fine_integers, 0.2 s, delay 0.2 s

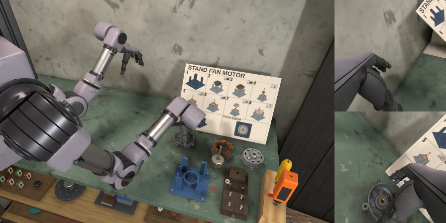R 572 -170 46, 0 0 -100, 74 67 0, 96, tips 15 -12 123, 26 105 125, 5 106 125, -11 40 67, -27 38 59. L 597 177 236, 0 0 -100, -100 0 0, 96, tips 15 12 123, 26 -105 124, 5 -106 125, -16 -106 122, -40 -102 103. Base. Camera -51 -602 810, 58 50 -64, 66 -75 2
57179,-16967,4612,-12745,-28697,21,9600,1507,-1213,12289,2586,10483,12465,500,10594,12535,-1129,4003,6656,-2704,3759,5945,59705,17724,23552,-22213,22214,2,9600,1502,1196,12309,2592,-10541,12444,500,-10617,12530,-1612,-10638,12166,-3972,-10202,10318,0,0,0

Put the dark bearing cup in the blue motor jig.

57198,-17103,2350,-12754,-28698,27,8346,1512,187,12421,2482,9652,12576,500,9767,12533,-1118,4004,6647,-2677,3766,5937,59704,17709,23552,-22214,22215,-1,9600,1500,1196,12309,2592,-10541,12444,500,-10618,12530,-1612,-10638,12166,-3972,-10202,10318,5,13,-3
